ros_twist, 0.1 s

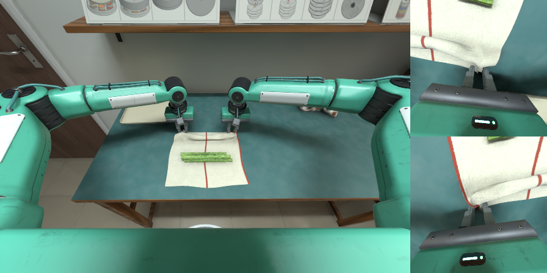R 577 -122 797, 1 0 -100, -1 100 0, 21. L 580 101 797, 1 -1 -100, -2 100 -1, 20. Base. Head 0 50. Camera 133 0 1290, 64 0 -77, 0 -100 0

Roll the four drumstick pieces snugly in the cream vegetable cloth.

right_twist: {linear: {x: 0.007, y: -0.019, z: 0.000}, angular: {x: 0.01, y: 0.02, z: 0.00}}
right_gripper: {position: 0.027}
left_twist: {linear: {x: 0.002, y: 0.018, z: 0.000}, angular: {x: 0.00, y: 0.00, z: 0.00}}
left_gripper: {position: 0.027}
cmd_vel: {linear: {x: 0.000, y: 0.000}, angular: {z: 0.00}}
head: {pan: 0.00, tilt: 0.00}
